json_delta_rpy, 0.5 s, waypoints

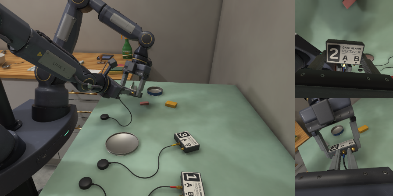R 401 185 122, 37 78 -50, 82 -53 -22, 16. L 412 217 107, -21 -45 -87, 90 -43 0, 84. Camera 640 -515 467, -18 87 -46, 98 21 1

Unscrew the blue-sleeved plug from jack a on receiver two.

{"right": {"position": {"x": 0.7, "y": 2.7, "z": -1.8}, "rotation": {"roll": 11.6, "pitch": 45.2, "yaw": -23.5}}, "left": {"position": {"x": -0.3, "y": 0.2, "z": 0.3}, "grip": 0.65}}
